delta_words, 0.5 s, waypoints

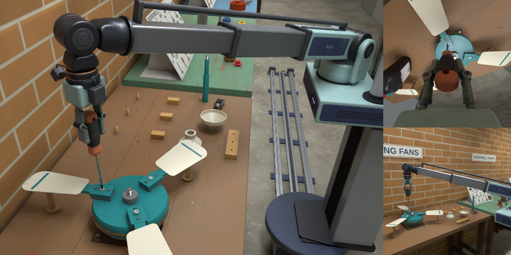R -221 449 672, 0 100 0, 57 0 82, 34. Base. Camera 1601, 1 54 84, 100 -2 0

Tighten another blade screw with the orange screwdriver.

R right 2 down 1 away 2 cw 39 close 9 B500500500
